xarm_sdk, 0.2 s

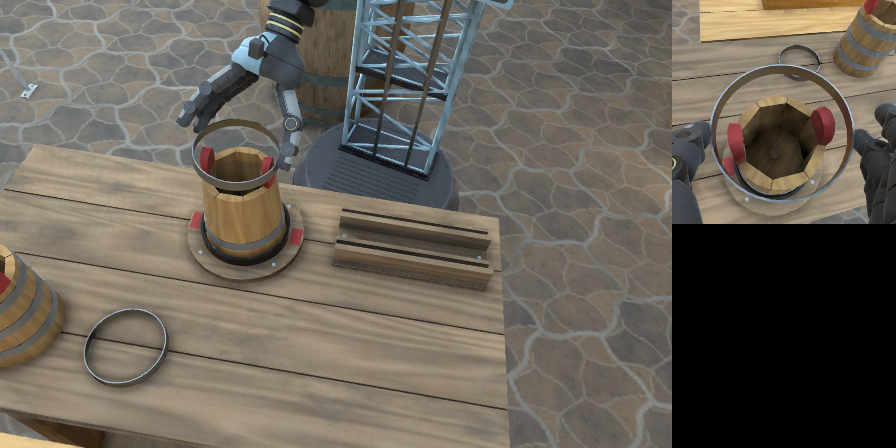R 683 -101 1013, 73 -5 -69, -1 -100 6, 136, tips 0 -82 177, 30 94 176, 0 77 180, -30 94 176. Base. Camera 1201 246 1630, -56 -18 -81, -39 92 7
arm.set_servo_cartesian([682.8, -101.3, 1012.6, 174.6, -46.4, 3.3])
arm.set_gripper_position(760)
arm.move_thumb(0.0, -82.0, 176.7)
arm.move_index(30.3, 94.4, 176.2)
arm.move_middle(0.0, 77.4, 179.8)
arm.move_ring(-30.3, 94.5, 176.1)
base.move(0.0, 0.0, 0.0)

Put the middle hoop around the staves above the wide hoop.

arm.set_servo_cartesian([681.5, -102.0, 982.3, 174.0, -46.8, 3.8])
arm.set_gripper_position(677)
arm.move_thumb(0.0, -55.1, 180.7)
arm.move_index(30.3, 94.9, 176.6)
arm.move_middle(0.0, 37.2, 181.6)
arm.move_ring(-30.3, 94.1, 176.3)
base.move(-0.2, 0.0, 0.0)
